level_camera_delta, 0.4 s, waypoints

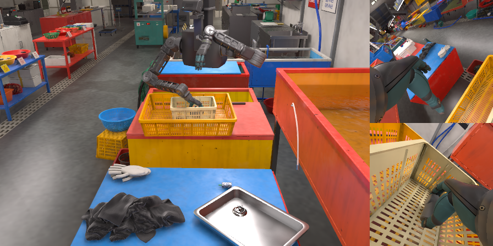R 70 930 2306, 0 100 0, 100 0 2, 69, tips 15 5 125, 24 89 126, 6 89 125, -10 43 56. L 92 504 2058, 0 100 0, 43 0 90, 96, tips 15 12 123, 21 -106 124, 4 -106 125, -13 -107 122. Base. Camera 1004, -1 40 92, 100 2 0

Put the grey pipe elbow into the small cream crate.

R499548500499499500485t501525498i500486500m500487498r500499500 L501500500500500500500 B500500500
